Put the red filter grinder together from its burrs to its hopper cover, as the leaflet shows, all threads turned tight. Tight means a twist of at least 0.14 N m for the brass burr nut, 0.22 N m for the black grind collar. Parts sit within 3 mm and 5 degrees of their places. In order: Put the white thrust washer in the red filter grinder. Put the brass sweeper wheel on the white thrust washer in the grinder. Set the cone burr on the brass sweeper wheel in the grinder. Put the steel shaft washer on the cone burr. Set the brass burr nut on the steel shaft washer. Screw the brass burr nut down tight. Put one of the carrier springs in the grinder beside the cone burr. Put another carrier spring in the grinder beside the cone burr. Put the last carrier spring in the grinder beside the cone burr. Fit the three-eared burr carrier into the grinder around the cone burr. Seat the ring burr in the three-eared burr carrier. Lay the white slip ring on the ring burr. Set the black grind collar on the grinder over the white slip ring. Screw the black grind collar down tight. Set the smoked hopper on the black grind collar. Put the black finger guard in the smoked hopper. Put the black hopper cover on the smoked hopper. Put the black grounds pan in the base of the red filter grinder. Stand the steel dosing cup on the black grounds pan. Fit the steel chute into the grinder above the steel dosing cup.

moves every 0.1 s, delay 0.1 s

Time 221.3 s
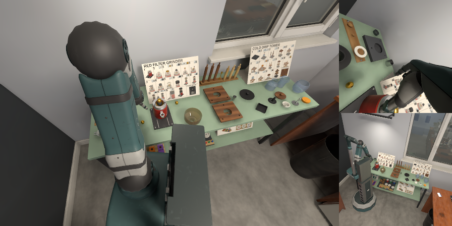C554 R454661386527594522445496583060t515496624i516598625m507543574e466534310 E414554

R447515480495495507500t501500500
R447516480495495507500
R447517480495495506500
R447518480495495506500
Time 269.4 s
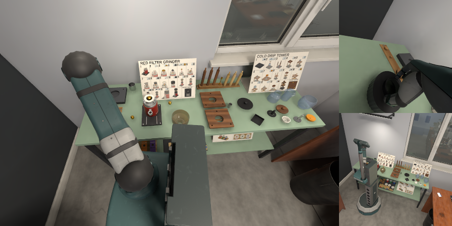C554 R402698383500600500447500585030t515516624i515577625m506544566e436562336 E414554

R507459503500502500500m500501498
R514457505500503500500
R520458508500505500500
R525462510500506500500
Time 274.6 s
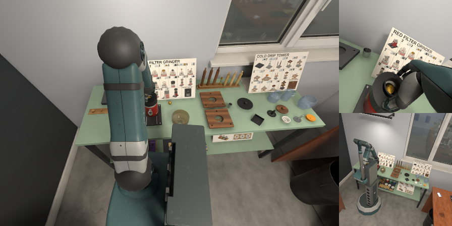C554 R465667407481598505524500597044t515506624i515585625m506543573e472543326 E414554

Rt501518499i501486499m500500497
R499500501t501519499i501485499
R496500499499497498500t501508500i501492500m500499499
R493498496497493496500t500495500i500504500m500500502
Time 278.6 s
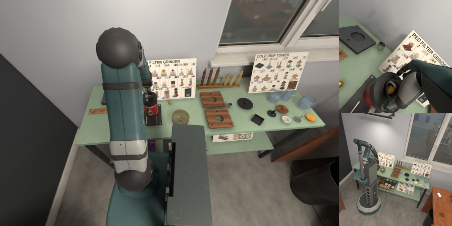C554 R464666408500599486497514599050t515502625i517590626m506543574e470544328 E414554

R526504486499505500500i499503499
R522503480499504500500
R515503475498503500500i499498500
R509503473498502500500i499495501
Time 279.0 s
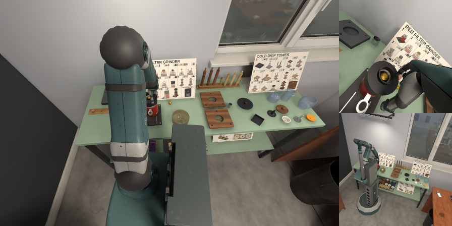C554 R473666401499599487504513599053t515502625i516598624m506543574e474542325 E414554

R505502481i499493501
Ri500492501
Ri501493501
Ri501494501
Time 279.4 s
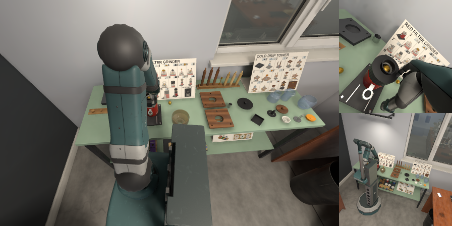C554 R475666396499599486505514599051t515502625i514593625m506543574e474540321 E414554

R500503497
R496503487
R491503478499498500500
R484503476499496500500i502496501
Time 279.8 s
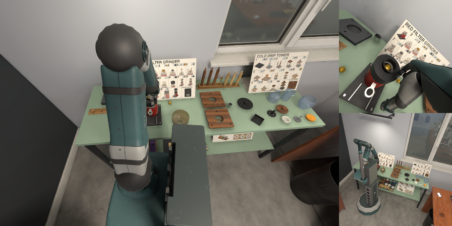C554 R474666392499599486505514599050t515502625i514591625m506543574e474539320 E414554

R478503481499495500500
R475503489498494500500
R473503496498493500500
R473503504498494500500i502498500
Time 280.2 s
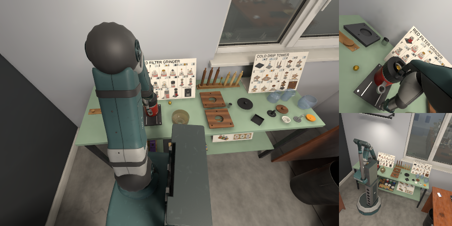C554 R465666386501599486497514599050t515502625i515590626m506543574e471537316 E414554

R474503511498495500500i502498500
R478503518499496500500i502499500
R483503523499497500500
R490503526
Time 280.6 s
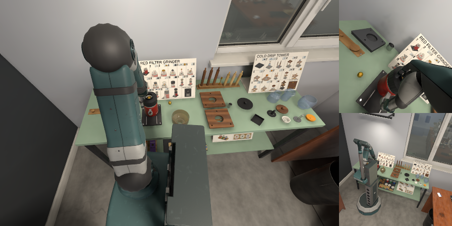C554 R457666392502599486490514598049t515502625i515589626m506543574e468538320 E414554

R497503527499501500500i501502500
R506503526499503500500
R513503523499504500500i501505500
R520503518500505500500i500506500
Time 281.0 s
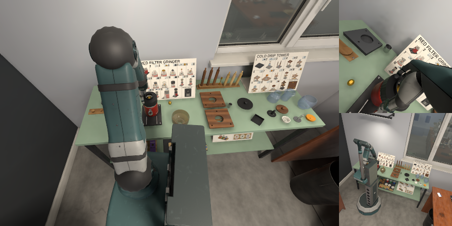C554 R457666404501599485491515599048t515502625i516587626m506543574e468542326 E414554

R525503511500506500500
R527503502499506500500i499505499
R527503495499506500500i499504499
R525503487499505500500
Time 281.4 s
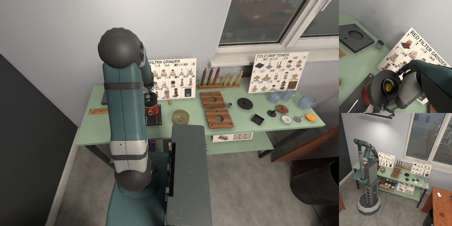C554 R467666407500599486499514599051t515502625i516593625m506543574e471544328 E414554

R522503480499505500500
R516503475i499497501
R510503472499502500500i499495501
R501502470499500500500i499493501
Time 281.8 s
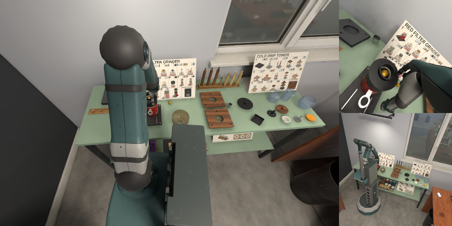C554 R474667399499599486505514599054t515502625i515598624m506543574e474541324 E414554

R493502471499498500500i500492501
R486502476498497500500i501492501
R481502481498495500500
R476503488499494500500i502494501
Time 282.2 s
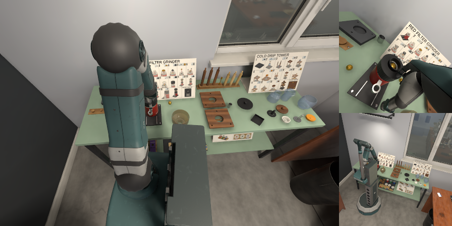C554 R470667388500599486502514599051t515502625i514593625m506543574e473538318 E414554

R473503495499494500500
R473503503498494500500
R474503511498494500500
R478503518498495500500
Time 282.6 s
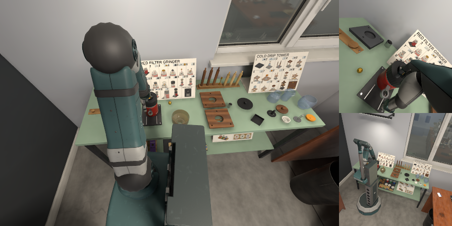C554 R460667388501599486493514599050t515502625i514590625m506543574e469537318 E414554

R482503523499497500500i502498501
R489503526i502500500
R497503527499501500500
R505503526499502500500i502504500
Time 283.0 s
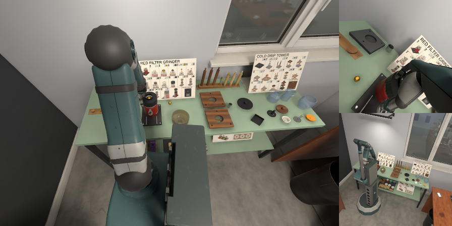C554 R455667398502599486489514598047t515502625i515585626m506543574e467541323 E414554

R512503523499504500500i501506500
R519503518500505500500i501507500
R524503511500506500500i500507500
R527503503499506500500i499507499
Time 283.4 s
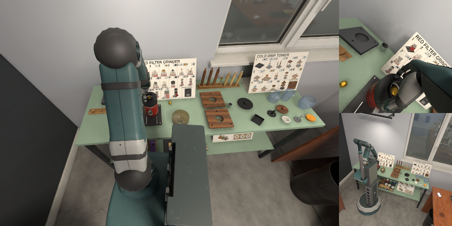C554 R461667407501599486495514599049t515502625i517588626m506543574e469544328 E414554

R528503496499506500500
R526504488499505500500
R523503483499505500500
R515503487i498498500
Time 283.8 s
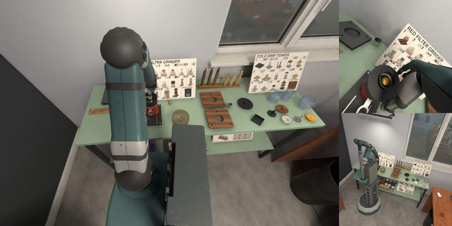C554 R471667404500599486502514599053t515502625i517597625m506543574e473543327 E414554

Ri498496501
Ri498495501
Ri498494501
R503502498499500500500t500504500i499492501
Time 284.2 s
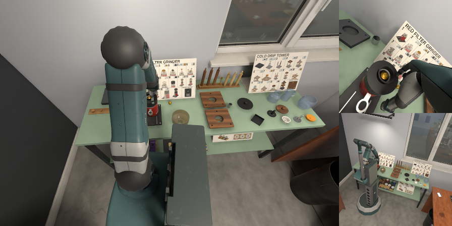C554 R473667403499599486504514599052t515502625i516596625m506543574e474542326 E414554

R501500499500498499500i500493500
R498499500501495498500t500504500
R494499502502492496500t500504500i500496500
R492500504504489495500i500497500
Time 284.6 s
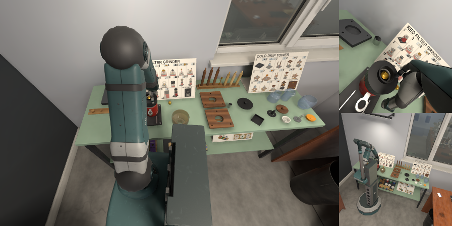C554 R473667402503599488499512599045t515506625i515588625m506543574e474542325 E414554

R491502504505487494500t501511500i501488500m500500498
R490502504505487493500t500503500i500495500m500500499
R488502503506487493500t501510500i502488500m500500497
R486503502506487493500t500495500i502503500m500500501
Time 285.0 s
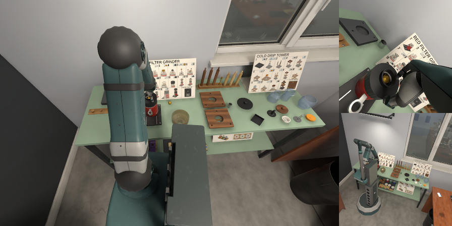C554 R470667405514599497481506598035t515513625i513583625m506543573e472542326 E414554

R485503502505487493500
R486503501505488493500i503503500
R490502501504490495500
R493501501503493496500i501500500
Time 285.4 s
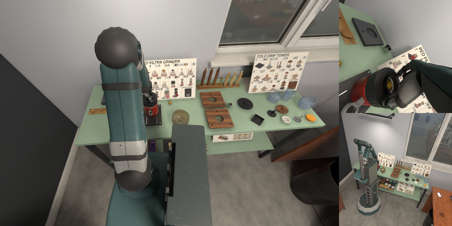C554 R466668406522597507466501594041t515509625i515586625m506543574e470543327 E414554

R495501501i500499500
hold
R499501500500500500500
Rt500504500i499494500
hold
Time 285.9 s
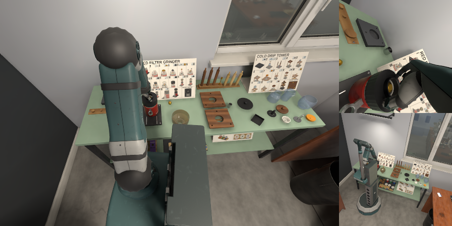C554 R464668407525596511460500592042t515508625i516586625m506543574e469543327 E414554

hold
Ri500495500
Rt501503500i501495500
Rt501504500i501495500
Ri501500500
Rt500504500
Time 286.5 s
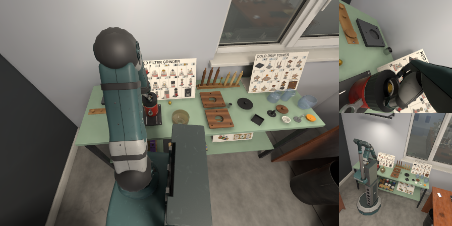C554 R464668407525596511460500592036t515511625i515580625m506543574e469543327 E414554

Rt500504500
Rt500505500
hold
Rt501504500
Rt501500500
Rt501509499i500490499m500500499
Rt502519497i502480497m500500497
Rt503527494i503473494
Rm500500497
R501501500499503502500t503528494i503473494m500500497
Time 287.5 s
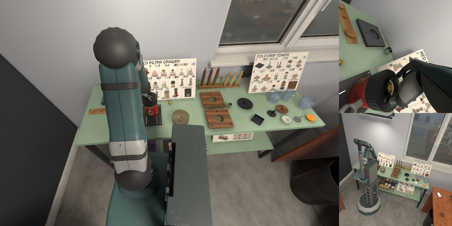C554 R464668407525596511460500592030t514516624i515578625m506543572e469543327 E414554

R501500501498506505500m500500497
R501500501498509507500m500500497
R502500501497512508500
R503500501497513509500i502474494m500500497
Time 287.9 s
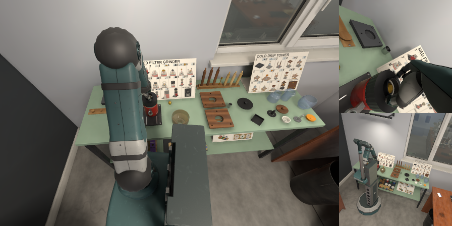C554 R464668407519598507470499595029t512516624i516578625m506543568e469544327 E414554

R503500501498514509500
R503500501498514509500t508528493m500500497
R504500500498514509500
R504500500499514509500
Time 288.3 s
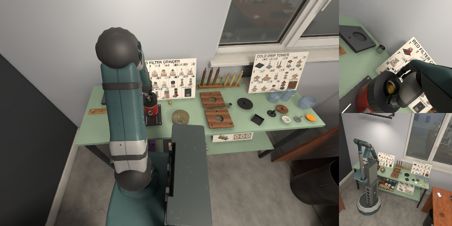C554 R464668407505600501489500599029t509516624i516578625m506543565e470544328 E414554

R504501500500514509500t511528494m500501498
R504501500500514509500
R504501499500513509500
R504501499500511507500t513528494m500501500
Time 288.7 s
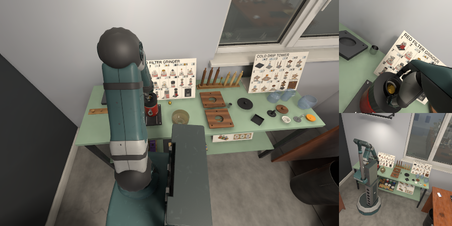C554 R464668407492600501509500600029t509517624i517578625m506544563e471544328 E414554

R504501499500508505500
Rt514528494
R503501499500502501500
hold
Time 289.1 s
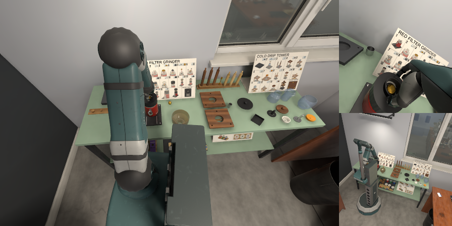C554 R464668407486599502517500599030t509517624i517578625m506545563e471544328 E414554

Rt515528494
R503501499500502501500
R503501499501504503500t516528494i500474494
R503501499501507505500
R504501499501508505500t517528493
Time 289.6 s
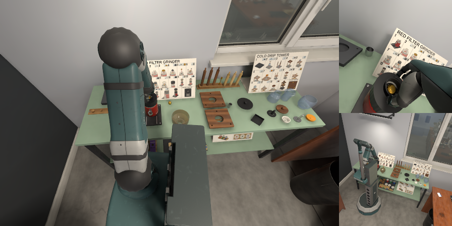C554 R464668407484599504520499598029t513517624i517578625m506545563e471544328 E414554

R506501499501507505500t510526493
R506501499501505503500
hold
hold
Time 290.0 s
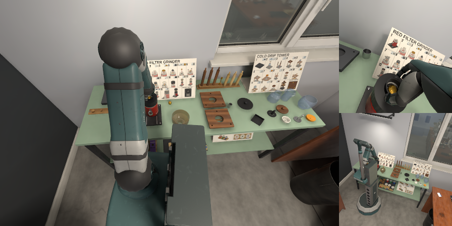C554 R464668407479598506527499596029t515518624i516578625m506545563e471544328 E414554

Rt505513498i500486498
Rt501500500i500499500
Rt500498500i500502500
Rt500496500i499504500
Rt500488500i500509500m500499503
Rt498488500i499510500m500499507
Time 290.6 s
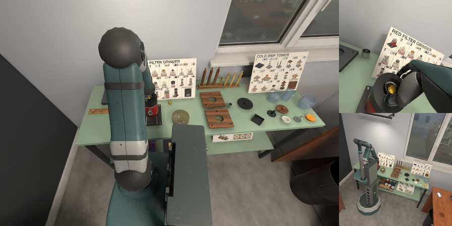C554 R465668407479597507528500596034t517515624i516582626m506545563e472544328 E414554

Rt498488500i499505500m500498508
Rt498492500i499499500m500499507
Rt499495499m500500505
Rt499497499
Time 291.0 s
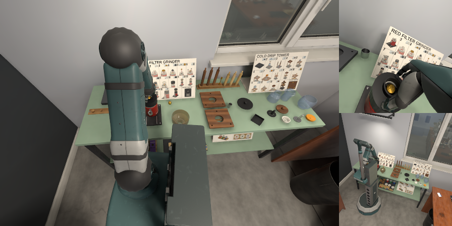C554 R465668407479597506528500596048t515503625i515588626m506543572e472544328 E414554

Rt500503500
Rt500505501
Ri500498500
R500495500
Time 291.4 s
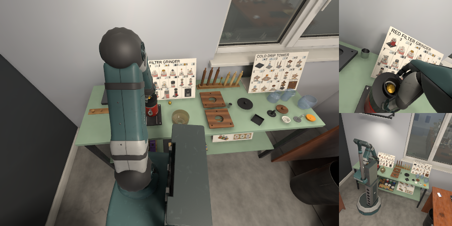C554 R465668407479597507528499596047t515503624i515588626m506544574e472544328 E414554

R500487500t501508500i501493500
R500479500t501518499i501483499m500500497
R500473500t502525497i502476497
R500473500t500495500i500507500m500500501
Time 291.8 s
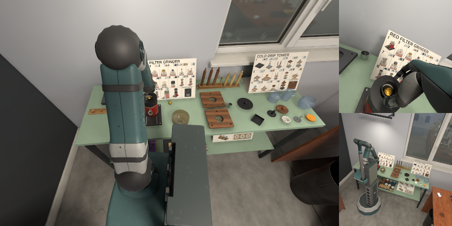C554 R465662407479597507528499596029t515516624i516576625m506544572e472541324 E414554

R499477500
R499485500i499518501
R500494500
hold
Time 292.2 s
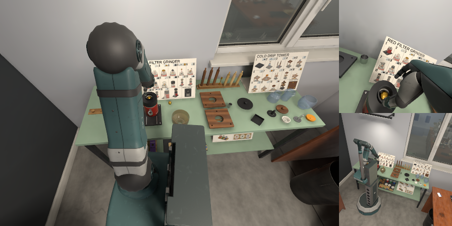C554 R465653407479597507528499596042t515508625i516586626m506544574e472537317 E414554

hold
hold
B498500500
B493500500
B485500502
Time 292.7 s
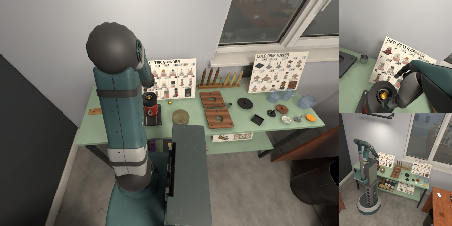C554 R465654407479597507528499596044t515507625i515587625m506544574e472537317 E414554

B476500504
B468500507
B461499509
B455499509
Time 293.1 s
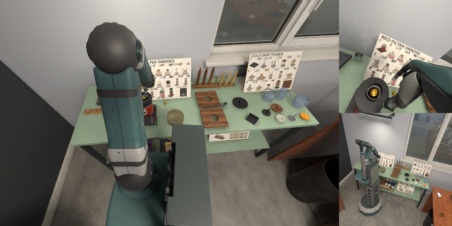C554 R465654407479598507528499596044t515507625i515587625m506544574e472537317 E414554

B449499507
B443499507
B438498507
B435498506
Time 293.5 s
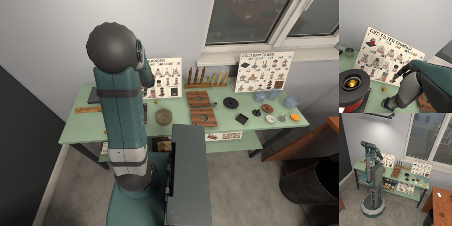C554 R465654407479598507528499596044t515507625i515587625m506544574e472537317 E414554

B432499504
B430499503
B429499504
B429499504
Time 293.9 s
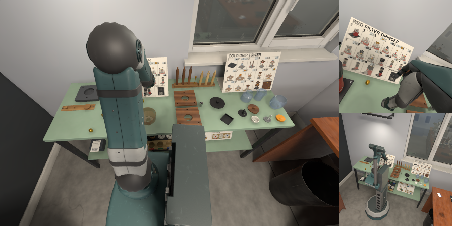C554 R465654407479597507528499596044t515507625i515587625m506544574e472537317 E414554

B430499503
B433499502
B435499501
B439499501
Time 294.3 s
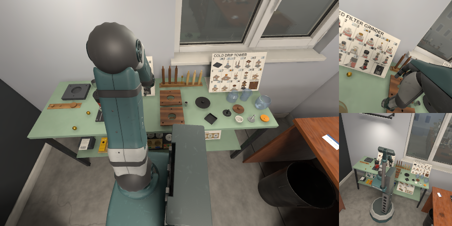C554 R465654407479597507528499596044t515507625i515587625m506544574e472537317 E414554

B443499501
B449499501
B455499501
B462499500
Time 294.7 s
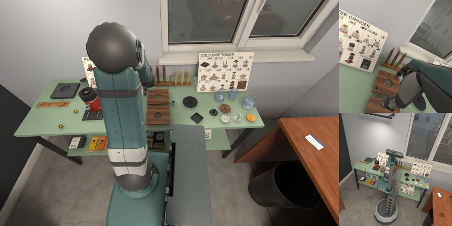C554 R465654407479597507528499596044t515507625i515587625m506544574e471537317 E414554

B470499499
B477499499
B485499499
hold
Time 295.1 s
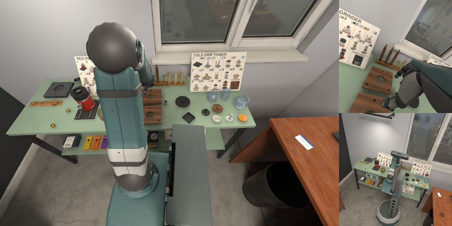C554 R465654407479597507528499596044t515507625i515587625m506544574e471537317 E414554

B499499497
B500499493
B500499486
B500499478
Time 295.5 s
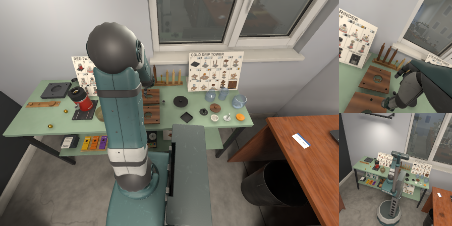C554 R465654407479598507528499596044t515507625i515587625m506544574e472537317 E414554

B500500470
B500500463
R501500500 B500500457
B500500451
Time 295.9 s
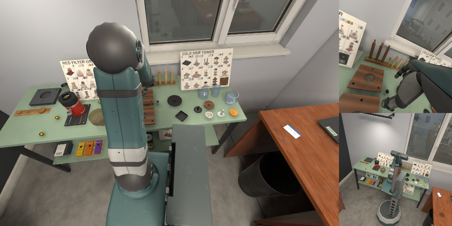C554 R465654407479597507528499596044t515507625i515587625m506544574e472537317 E414554

B500500444
B500500439
B500500435
R501499500 B500500430
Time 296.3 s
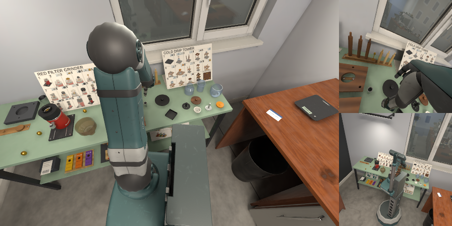C554 R465654407479597507528499596044t515507625i515587625m506544574e472537317 E414554

R501499500500501500500 B500500426
B500500423
B499499420
B499499418
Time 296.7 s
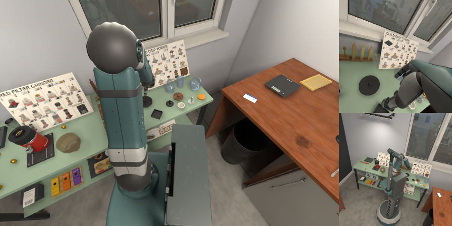C554 R466653407479597507529500596044t515507625i515587625m506544574e472537317 E414554

B500499416
B500499416
B499499417
B499499417
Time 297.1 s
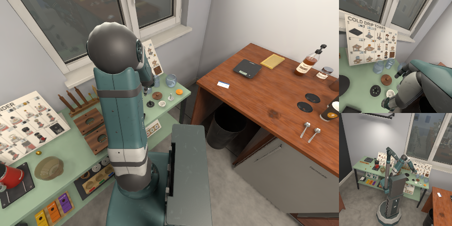C554 R466653407479597507529500596044t515507625i515587625m506544574e472537317 E414554

B500499417
R500500500500500500500 B500499420
B499499423
B499499426
